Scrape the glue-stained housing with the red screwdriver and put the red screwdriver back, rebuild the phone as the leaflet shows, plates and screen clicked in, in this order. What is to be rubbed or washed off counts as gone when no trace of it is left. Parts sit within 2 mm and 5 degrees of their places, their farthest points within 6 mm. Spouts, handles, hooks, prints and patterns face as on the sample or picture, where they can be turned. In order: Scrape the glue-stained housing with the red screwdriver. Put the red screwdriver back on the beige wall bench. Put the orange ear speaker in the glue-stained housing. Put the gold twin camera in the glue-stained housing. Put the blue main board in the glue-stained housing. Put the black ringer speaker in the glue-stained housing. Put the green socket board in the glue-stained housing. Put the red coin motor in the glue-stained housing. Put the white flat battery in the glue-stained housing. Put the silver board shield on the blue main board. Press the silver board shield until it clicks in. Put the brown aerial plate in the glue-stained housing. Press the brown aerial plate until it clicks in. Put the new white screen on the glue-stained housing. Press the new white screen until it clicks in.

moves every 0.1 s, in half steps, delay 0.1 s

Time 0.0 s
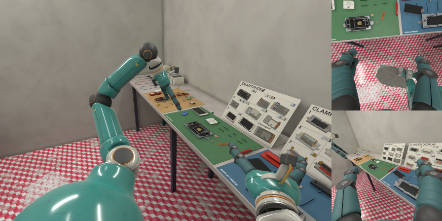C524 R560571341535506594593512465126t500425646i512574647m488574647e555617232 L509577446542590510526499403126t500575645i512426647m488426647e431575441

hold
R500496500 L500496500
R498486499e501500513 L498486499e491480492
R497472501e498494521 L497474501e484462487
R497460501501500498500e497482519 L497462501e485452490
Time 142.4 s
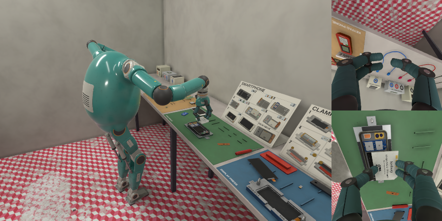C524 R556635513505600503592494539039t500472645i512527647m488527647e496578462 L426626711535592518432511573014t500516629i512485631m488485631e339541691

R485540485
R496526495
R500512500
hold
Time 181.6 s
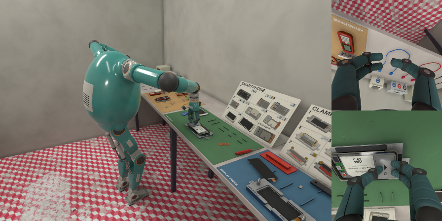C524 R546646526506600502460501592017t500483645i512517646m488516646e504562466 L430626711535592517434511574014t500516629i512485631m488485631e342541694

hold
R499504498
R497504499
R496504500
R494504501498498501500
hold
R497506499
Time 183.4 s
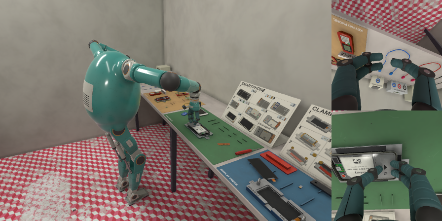C524 R546646527502600499460501592017t500482646i512516646m488516646e507562468 L430626711535592517434511574014t500516629i512485631m488485631e342541694

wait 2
R499504498
R499490498i500502501
R501458497t500504498i500498499m500497499
R504432494502502499500t500506498i500494498m500495498
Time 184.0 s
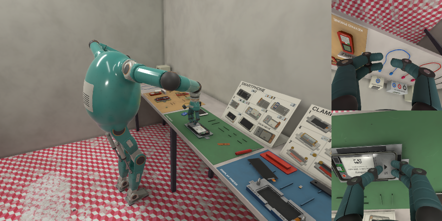C524 R546643527501600500461501592016t500483645i512517647m488517647e506560468 L430626711535592517434511574014t500516629i512485631m488485631e342541694

R516438473509506485500
R533458446515512471500t500499500i500500501m500501500
R546478422518518463500t500497501i500502501m500501501
R555492412519520460500
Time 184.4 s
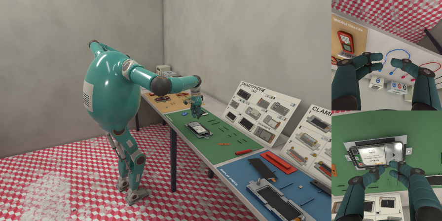C524 R553632517519598509468497595011t500486644i512514646m488514646e490569457 L430626711535592517434511574014t500516629i512485631m488485631e342541694

R557500408514520467500t500499501m500500501
R559504407509522481500
R563504412504520498500
R564502414499520513500
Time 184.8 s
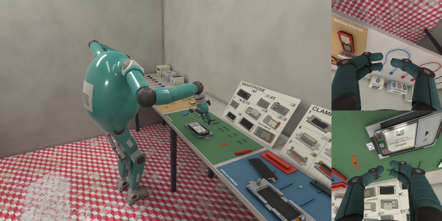C524 R567632497535593513482493598013t500485645i512514647m488514647e480576454 L430626711535592517434511574014t500516629i512485631m488485631e342541694

R561504422495518528500
R556506429491516539500
R551508438489516540500
R541520451491514533500
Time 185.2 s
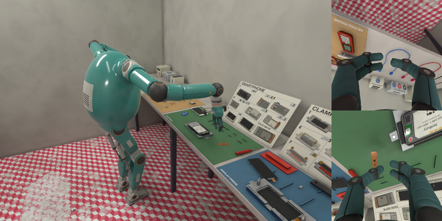C524 R579634481511599505496496600013t500485645i512514647m488514647e499569462 L430626711535592517434511574014t500516629i512485631m488485631e342541694

R529536463494510525500
R517540475494506516500e549512540
R508534490e520510520
R502520499498500501500e502508505
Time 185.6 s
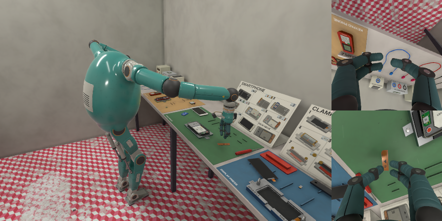C524 R583640475499600501502499600013t500485645i512514647m488514647e509571471 L430626711535592517434511574014t500516629i512485631m488485631e342541694

R498510501e503506501
hold
R500502500
hold
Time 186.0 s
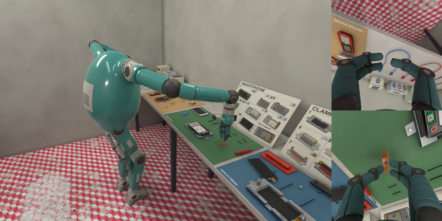C524 R583642475499600501501499600013t500485645i512514647m488514647e509572471 L430626711535592517434511574014t500516629i512485631m488485631e342541694

hold
R500504500
R502510499
R502520499501500497500
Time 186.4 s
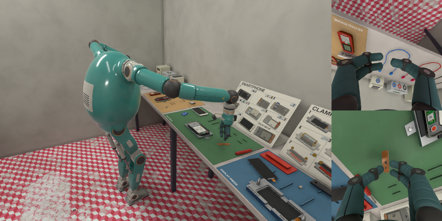C524 R583643475499600501501499600013t500485645i512514647m488514647e510572471 L430626711535592517434511574014t500516629i512485631m488485631e342541694

R502528499
R499532498501500497500
R500530500
R500522500
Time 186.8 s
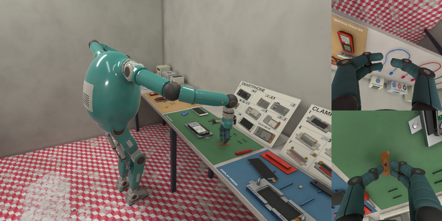C524 R583649475501600502501498600013t500485645i512514647m488514647e509576471 L430626711535592517434511574014t500516629i512485631m488485631e342541694

R501514502
hold
hold
R500504500498500501500
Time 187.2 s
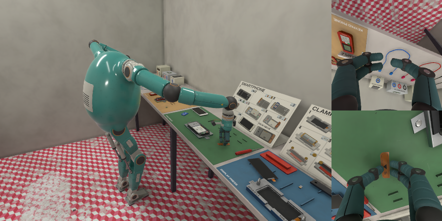C524 R583650475501600501501499600013t500485645i512514647m488514647e509577472 L430626711535592517434511574014t500516629i512485631m488485631e342541694

R500504500496500500500
hold
hold
hold
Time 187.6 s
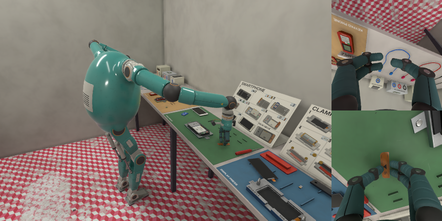C524 R583650475501600500501500600012t500485645i512514646m488514646e509577472 L430626711535592517434511574014t500516629i512485631m488485631e342541694

Rt500504500i500496500m500496500
hold
Rt500505500i500495500m500495500
Rt500504500i500495500m500495500
Rt500504500i500495500m500495500
Rt500505500i500495500m500495500
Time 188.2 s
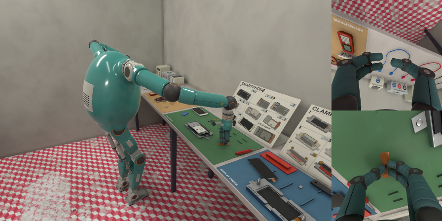C524 R583650475501600499501501600002t500489645i512509647m488509647e509577472 L430626711535592517434511574014t500516629i512485631m488485631e342541694

Rt500502499i500499499m500499499
Rt500505497i500497498m500497498
Ri500496498m500496498
hold
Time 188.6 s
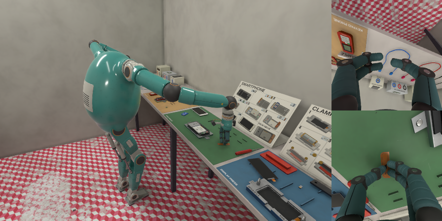C524 R583650475501600499501501600002t500489645i512508647m488508647e509577472 L430626711535592517434511574014t500516629i512485631m488485631e342541694

hold
R499494498
R499478498
R498450501
R495434504501498497500
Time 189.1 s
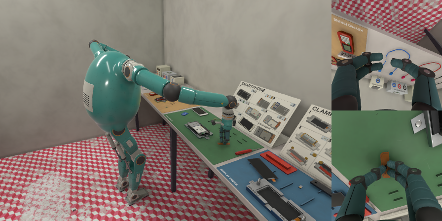C524 R583647475501600500501500600002t500489645i512508647m488508647e509573470 L430626711535592517434511574014t500516629i512485631m488485631e342541694

R485438511503494492500e469460470
R476450520504488485500e449476459 Le500504500
R468458526503486481500e441486456
R455472540502478479500e429502455
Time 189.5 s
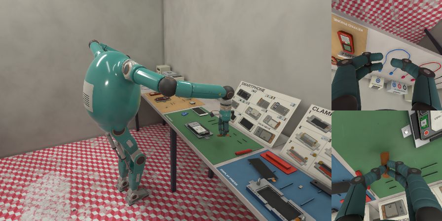C524 R578634480511599502494499600002t500489645i512508647m488508647e499567463 L430626711535592517434511574014t500516629i512485631m488485631e342541694

R437488559501470482500e426514459
R428498570497466497500e454504475
R431494575493464514500e499480498
R445518562492470526500
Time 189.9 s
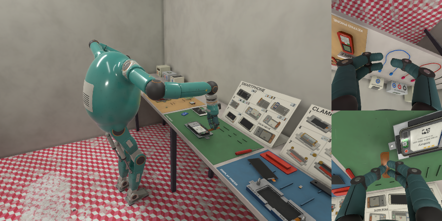C524 R566632492516599503473501596002t500489645i512508647m488508647e490566457 L430625711535592517434511574014t500516629i512485631m488485631e342541693

R459544545494478525500
R479540527498488514500
R491532509
R500518500
